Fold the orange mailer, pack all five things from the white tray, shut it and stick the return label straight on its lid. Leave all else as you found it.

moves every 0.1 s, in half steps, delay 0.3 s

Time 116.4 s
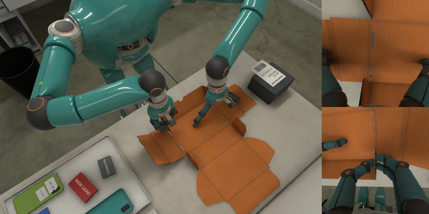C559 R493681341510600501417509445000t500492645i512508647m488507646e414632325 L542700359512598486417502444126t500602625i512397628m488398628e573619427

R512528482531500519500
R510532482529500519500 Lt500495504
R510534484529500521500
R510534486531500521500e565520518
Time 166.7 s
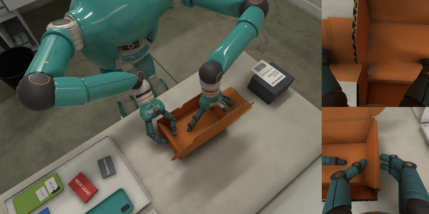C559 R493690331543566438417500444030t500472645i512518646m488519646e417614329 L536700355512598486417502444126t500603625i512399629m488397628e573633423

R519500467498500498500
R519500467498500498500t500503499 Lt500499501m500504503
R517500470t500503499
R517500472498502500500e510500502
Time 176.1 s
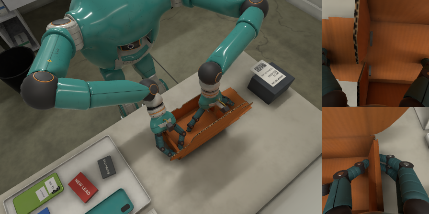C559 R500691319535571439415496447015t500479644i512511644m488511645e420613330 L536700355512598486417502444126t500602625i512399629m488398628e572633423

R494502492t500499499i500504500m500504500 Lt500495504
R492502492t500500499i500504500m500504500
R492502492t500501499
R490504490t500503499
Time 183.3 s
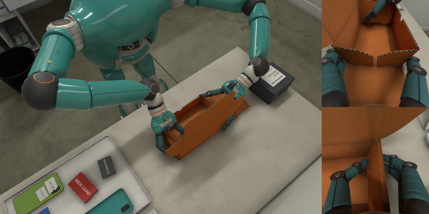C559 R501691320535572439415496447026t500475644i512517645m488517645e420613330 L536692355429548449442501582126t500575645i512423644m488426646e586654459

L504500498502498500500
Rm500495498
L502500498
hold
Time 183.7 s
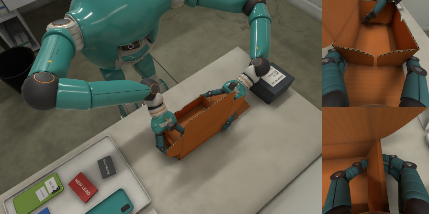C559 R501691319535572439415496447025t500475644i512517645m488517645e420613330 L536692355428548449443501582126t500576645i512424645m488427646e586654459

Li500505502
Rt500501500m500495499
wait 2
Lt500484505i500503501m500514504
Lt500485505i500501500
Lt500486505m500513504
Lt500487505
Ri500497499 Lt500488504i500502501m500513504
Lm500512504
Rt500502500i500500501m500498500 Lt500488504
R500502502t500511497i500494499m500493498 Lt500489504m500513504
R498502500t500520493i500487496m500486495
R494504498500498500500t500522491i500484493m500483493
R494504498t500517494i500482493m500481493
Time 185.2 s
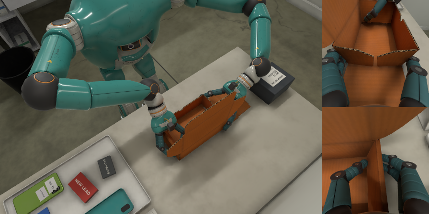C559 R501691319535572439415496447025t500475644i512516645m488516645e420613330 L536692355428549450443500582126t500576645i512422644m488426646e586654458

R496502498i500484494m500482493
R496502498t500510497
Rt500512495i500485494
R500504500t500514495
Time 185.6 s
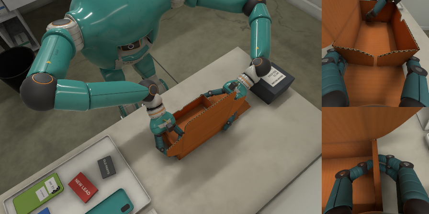C559 R500692319535571440416496446004t500489640i512510643m488510643e419613329 L537692355428549450443501582126t500576644i512422644m488426646e586654458

Rt500515494m500484493
hold
hold
Rt500514494i500484493
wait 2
R500504500498498496500
R500504500496496494500e494502498
R500504500494496492500
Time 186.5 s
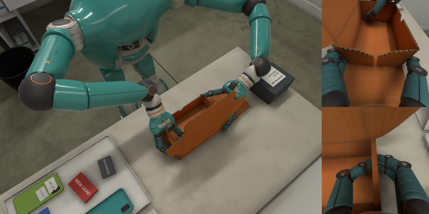C559 R499691319535571440416496446004t500488642i512508644m488508645e419613329 L536692355428549450443501582126t500576644i512422644m488426646e586654458

R500504502494498492500
R500508502496498492500
R502512502496500494500
R500516502496500496500
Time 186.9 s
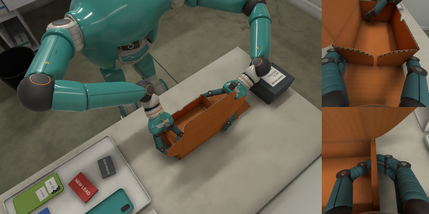C559 R499691319539568438417498444004t500487642i512508645m488508645e417614329 L536692355428549450443501582126t500576644i512422644m488426646e586654458

R500520502496500498500
R500524502494500496500t500516492i500487493m500486493
R500528502492500496500 Lt500488505
R500530502
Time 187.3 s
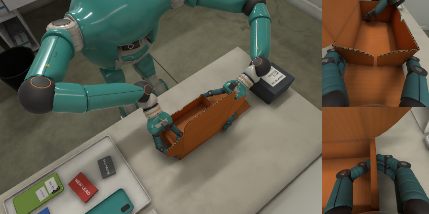C559 R499691319542564436417499444004t500487642i512508645m488508645e417616328 L536692355428549450443501582126t500576644i512422644m488426646e586654458

R500528502494500496500
hold
hold
R498530502490500496500t500513494i500488494m500487495
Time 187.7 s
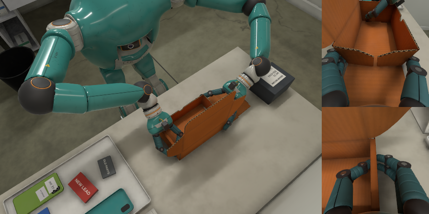C559 R500692319543564436417499444004t500488642i512508645m488508644e417616328 L536692355429549450443501582126t500577645i512422644m488426646e586654458

Rt500510496i500490496m500489496
R498532502t500509497i500492497m500490497
R498534502490502494500t500507497m500491497
Ri500493497m500492497
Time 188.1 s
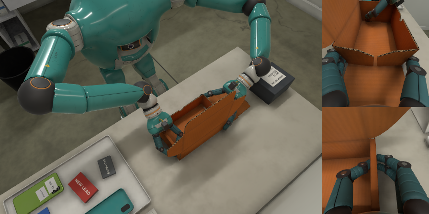C559 R500692319543564436417500444004t500488642i512509645m488509644e417616328 L536692356428549450443501582126t500577645i512422644m488426646e586654458

Rt500506497m500492497
R498534500488500496500t500505498
Ri500494497
Rm500492497
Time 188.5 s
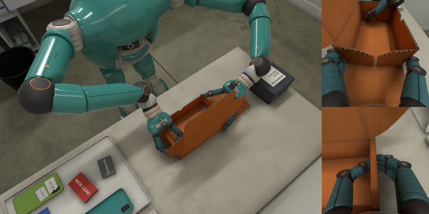C559 R500692319544564437417501444005t500488643i512509645m488509645e417617328 L536692356428549450443501582126t500577645i512422644m488426646e586654458

Rt500504499i500494498m500493498
Rt500503499i500495498m500494498
Rt500502499
Ri500496498m500495498
Rt500501500i500496499m500495499
hold
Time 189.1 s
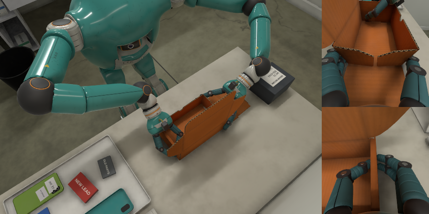C559 R500692319544564437418501443006t500487643i512510645m488510645e416616328 L536692356428549450443501582126t500577645i512422644m488426646e586654458

Ri500496499
R498532500
hold
R498530500488502496500
R498524498492502500500i500497499
R498516498496502502500
R500504498498502502500t500503499i500495498m500494498e508494502
R500496498500502502500
R502496498498500502500i500495499m500494498
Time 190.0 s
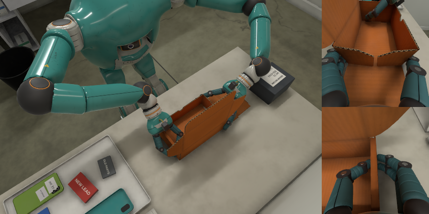C559 R500692319542566438418500443006t500487643i512510645m488510646e416616328 L536692356428549450443501582126t500577645i512422644m488426646e586654459

hold
R500498500
Rm500493498
Rt500503499m500495498
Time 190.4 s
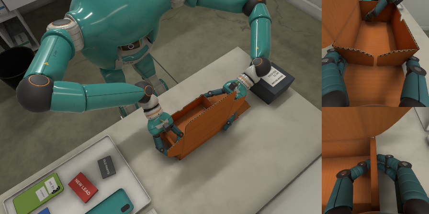C559 R499692319540569439417499444006t500487643i512510645m488510646e417614329 L537692355428549450443500582126t500577645i512422644m488426646e586654458

Rt500501500i500499500m500499500
Rt500499500i500501500m500501500
Rt500498500i500503500m500503500
Rt500497500i500504500m500503500
Rt500496499i500504499m500504499
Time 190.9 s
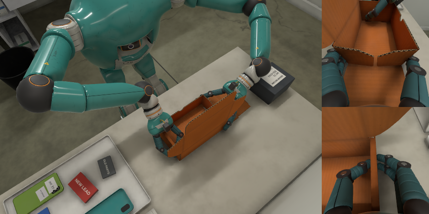C559 R499692319541568439417498444006t500486644i512510646m488510646e417614329 L536692355428549450443500582126t500577645i512422644m488426646e586654458

Rt500494501i500507500m500507500
Rt500494501
Rt500494501
Rt500495501
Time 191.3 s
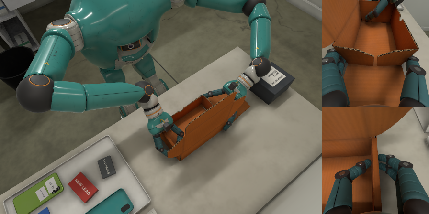C559 R500691319541568439418499443014t500482644i512514646m488513646e417614329 L536692355429548450443500582126t500576645i512422644m488426646e586654458

Ri500501500m500501500
Rm500501500
hold
Rt500501500
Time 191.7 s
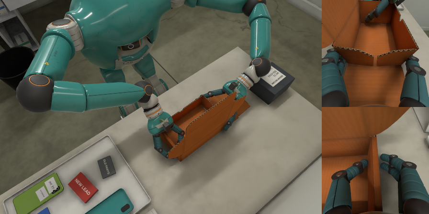C559 R500691319541568439417499444028t500475645i512519646m488519647e417614329 L537692355429549449442500582126t500576645i512422644m488426646e586654458

Rt500502500
Rt500499500i500496500m500495500
R500500500502500500500t500500499
Rt500500499i500496500m500495500
R500500498502500500500t500501500i500495500m500495500
R500502498502500502500t500499500m500495500
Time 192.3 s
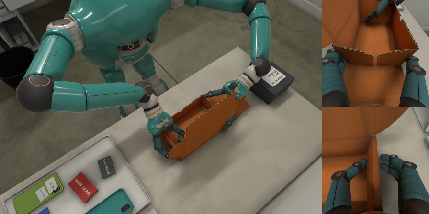C559 R499691319541568439417499444028t500473646i512518646m488518647e417614329 L537692355429549449442500582126t500576645i512422644m488426646e586654458

R500502498504500502500i500495500m500495500
Ri500495500m500494500
R498500500502498500500i500495500m500494500
R498500500502498502500i500495500m500499499
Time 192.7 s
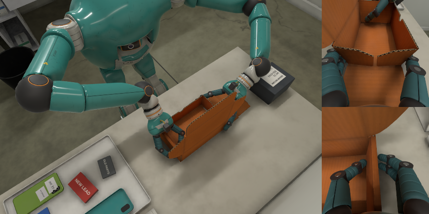C559 R499692319540569440417499444024t500472645i512513646m488512647e416614329 L537692355429549449442500582126t500576645i512422644m488426646e586654458

Ri500495500m500500499
Ri500499500m500497499
Rt500511498i500493497m500490497
Rt500520494i500486493m500483493
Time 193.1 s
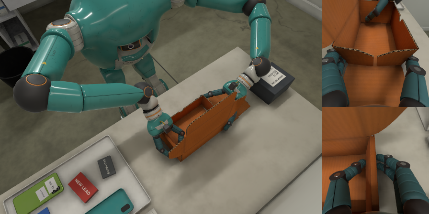C559 R499692318540571442418500443022t500470645i512509647m488509647e415614329 L537692355429549449442500582126t500576645i512422644m488426646e586654459

Rt500526490i500481490m500480490
Rt500519492i500483490m500481490
Rt500516494i500482491m500480490
R504500504500502502500
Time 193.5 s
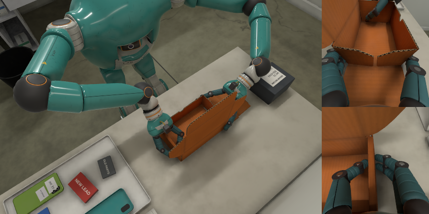C559 R499692318540571441418499443006t500481643i512504645m488504645e415613329 L537692355429549449442500582126t500576645i512422644m488426646e586654459

R504502506496508506500
R506502508492512508500
R506504508492514510500
R506506508494514512500
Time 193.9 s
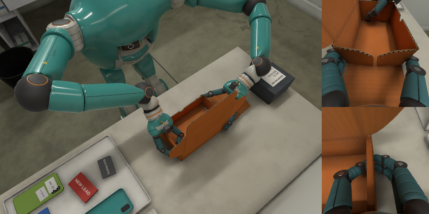C559 R499692318538571440417498445004t500482643i512502645m488503645e416613329 L537692355429549449442500582126t500576645i512422644m488426646e586654459

R506508510494514512500
R504510508494510510500i500482490m500479489
hold
Rt500514494i500481489m500478487
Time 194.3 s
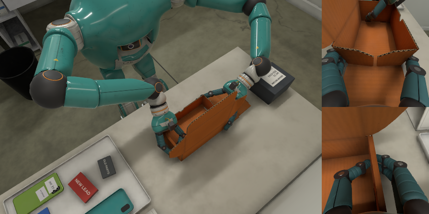C559 R499692318525569433412488454003t500483643i512503646m488503646e425613331 L537692355429549449442500582126t500576645i512422644m488426646e586654459

R502510506
hold
R502510506502498498500
R502510506500496494500
R500510506498494492500
R500508506498492490500e490504496
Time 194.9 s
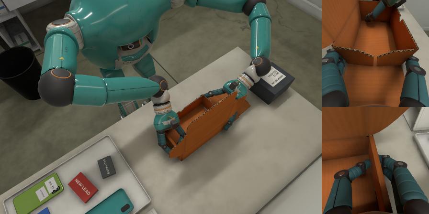C559 R499692319521568430411484458003t500483643i512503646m488504646e430613332 L537692355429549449442500582126t500576645i512422644m488426646e586654459

R502510506498492492500e492504496
R502514506498494494500e498508496 Le500496496
R502516506500496494500
R502520506500496496500
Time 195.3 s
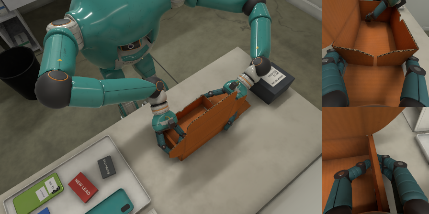C559 R499692318527565429412488455003t500483643i512503646m488503646e427614331 L537692355429549449442500582126t500576645i512422644m488426646e586654459

R502524506498496496500
R502526506498496496500t500516492i500483490m500481490
R500528506498494496500
R500528506
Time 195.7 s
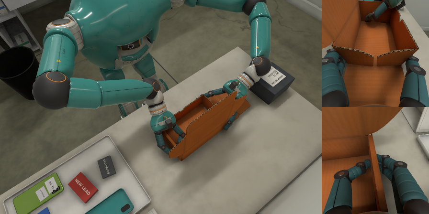C559 R499692318531563429412491453003t500483643i512503646m488503646e426614331 L537692355429549449442501581126t500576645i512422644m488426646e586653459

hold
R500528506498496496500
hold
hold
